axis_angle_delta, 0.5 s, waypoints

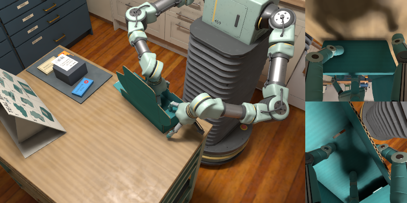R 482 -55 27, -24 -9 -97, -41 91 2, 79, tips 0 -54 146, 38 18 147, -44 16 145. L 531 99 48, -3 -53 -85, 89 37 -26, 92, tips 0 85 146, 31 -19 147, -33 -24 147. Base. Camera 1103 551 1031, -44 -46 -77, -71 70 -1

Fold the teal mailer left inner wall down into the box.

right position: -0.1 -0.2 -1.0; rotation: -0.56 0.79 0.26 2.1; gripper: 6.5; index: -1.6 -0.6 -0.4; middle: 0.1 0.5 0.3
left position: 0.1 0.0 -0.1; rotation: 0.03 -0.40 -0.92 0.5; gripper: 6.1; thumb: 0.0 -4.1 0.5; index: -0.1 0.0 0.0; middle: 0.4 0.5 0.0
base: 0.0 0.0 0.0
